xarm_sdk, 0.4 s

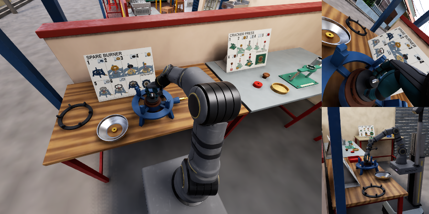R 516 50 946, 0 0 -100, 76 65 0, 40, tips 13 13 104, 18 65 105, 3 66 106. Base. Camera 14 138 1456, 62 -17 -77, -27 -96 0
arm.set_servo_cartesian([516.1, 49.9, 946.4, 179.8, 0.0, 130.9])
arm.set_gripper_position(420)
arm.move_thumb(12.6, 13.1, 104.4)
arm.move_index(17.6, 65.4, 105.1)
arm.move_middle(3.0, 65.6, 105.5)
base.move(0.0, 0.0, 0.0)

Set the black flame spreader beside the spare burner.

arm.set_servo_cartesian([516.0, 49.9, 945.9, 179.8, 0.0, 130.9])
arm.set_gripper_position(307)
arm.move_thumb(12.6, 18.1, 104.4)
arm.move_index(17.6, 60.4, 105.1)
arm.move_middle(3.0, 59.6, 105.5)
